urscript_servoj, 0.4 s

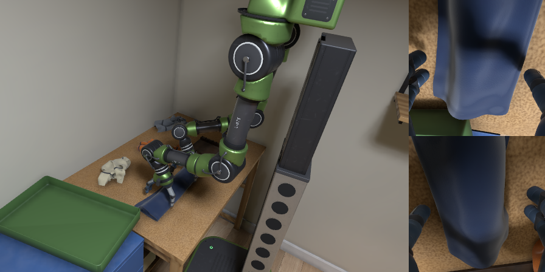R joints -29 0 78 21 -106 37, 351 -39 47, 9 -1 -100, 99 -13 9, 112, tips 0 -65 146, 12 64 147, -12 64 147. L joints -11 -3 82 2 -112 3, 376 161 47, 11 -2 -99, -98 14 -11, 113, tips 0 65 146, 12 -65 147, -12 -64 147. Torso joints 816. Base. Camera -36 956 939, 25 -81 -52, -92 -37 13
servoj([-0.5003, -0.0013, 1.3662, 0.3608, -1.8576, 0.6498]) # right
rq_move(29) # right
set_thumb([0.000, -0.065, 0.146]) # right
set_index([0.012, 0.064, 0.147]) # right
set_middle([-0.012, 0.064, 0.147]) # right
servoj([-0.1920, -0.0541, 1.4275, 0.0347, -1.9574, 0.0555]) # left
rq_move(27) # left
set_thumb([0.000, 0.065, 0.146]) # left
set_index([0.012, -0.065, 0.147]) # left
set_middle([-0.012, -0.064, 0.147]) # left
set_torso([0.816])
set_base([0.000, 0.000, 0.0000])

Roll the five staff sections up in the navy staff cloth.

servoj([-0.5411, -0.0779, 1.5727, 0.2978, -1.8587, 0.7074]) # right
servoj([-0.1965, -0.1348, 1.6319, 0.0281, -1.9536, 0.0614]) # left
set_thumb([0.000, 0.066, 0.146]) # left
set_index([0.012, -0.064, 0.147]) # left
set_middle([-0.012, -0.065, 0.147]) # left
